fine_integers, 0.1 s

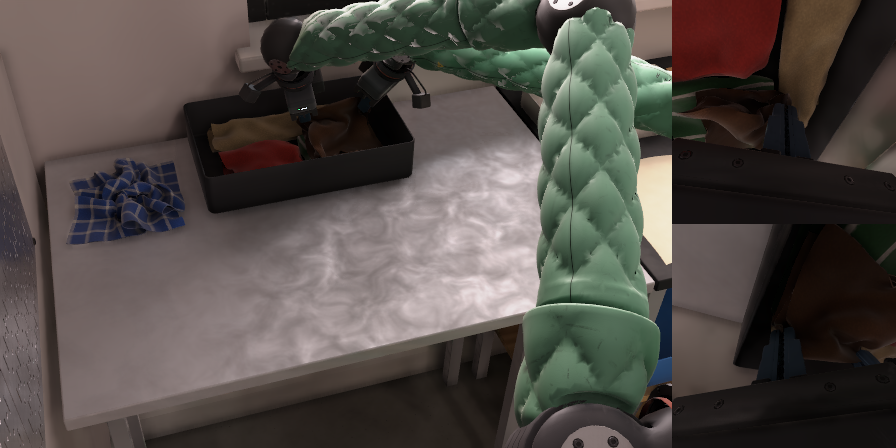R 969 343 73, 42 27 -87, -73 67 -14, 3. L 946 461 73, 41 -12 -90, 91 13 40, 2. Camera -356 519 943, 75 -7 -66, -9 -100 0
96868,34341,7296,-10999,23872,977,347,94562,46130,7281,18209,20285,2625,213

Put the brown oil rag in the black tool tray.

97190,34454,6990,-10915,23811,726,294,94844,46192,6963,18077,20220,3028,153
